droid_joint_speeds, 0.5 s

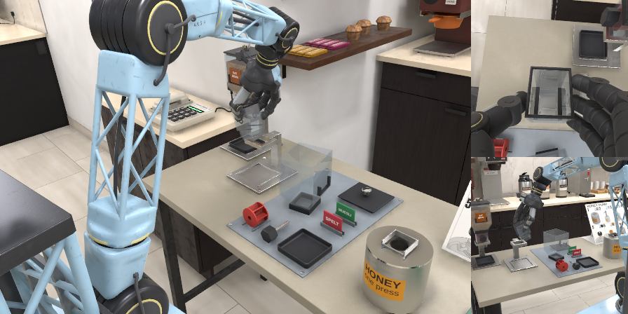R joints 6 12 13 96 25 67 6, 676 171 248, 8 44 -89, 99 -16 1, 50, tips 0 -38 175, 30 36 178, 0 36 178, -30 36 178. Torso joints 254. Base. Camera -205 -549 697, 66 59 -47, 64 -77 -6

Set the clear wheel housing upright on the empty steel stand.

[0.23, 0.22, 0.05, -0.03, 0.56, -0.03, -0.48, 0.77, 0.000, 0.000, 0.000, 0.000, 0.000, 0.000, 0.000, 0.000, 0.000, 0.000, 0.000, 0.000, 0.000, 0.000, 0.000, 0.000]
